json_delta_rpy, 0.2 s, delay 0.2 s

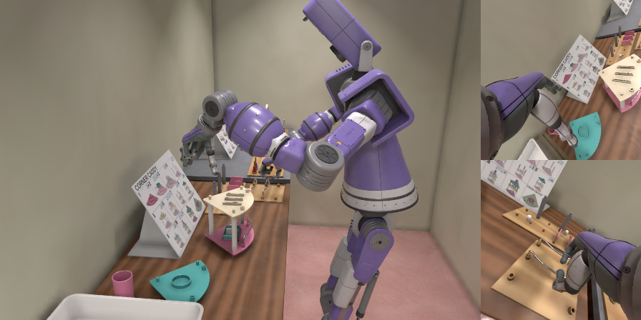R 333 -409 856, 8 8 -99, 100 1 8, 7, tips 17 29 105, 19 59 105, 6 43 73, -10 41 65. L 476 310 1169, 0 -1 -100, -81 59 -1, 96, tips 15 12 123, 24 -105 124, 6 -106 125, -10 -41 66. Base. Camera 202 1408 1566, 14 -94 -32, -99 -14 -1

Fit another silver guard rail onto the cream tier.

{}
